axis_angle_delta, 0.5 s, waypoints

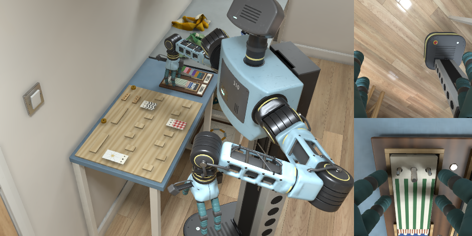R 90 -646 32, 0 0 -100, -65 -76 0, 58, tips 18 -37 130, 19 37 131, -19 37 131, -19 -37 131. L 384 369 397, 0 0 -100, 0 -100 0, 112, tips 19 66 131, 19 -66 131, -19 -66 131, -19 66 131. Base. Camera 676 936 1288, -27 -69 -67, -94 35 2

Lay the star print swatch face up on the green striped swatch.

right position: 1.0 1.0 3.7; rotation: 0.53 -0.85 -0.06 0.5; gripper: 6.2; thumb: 0.0 -0.2 0.0; index: 0.0 0.2 0.0; middle: 0.0 0.2 0.0; ring: 0.0 -0.3 0.0
left position: 0.0 0.0 0.0
base: 0.0 0.0 0.0
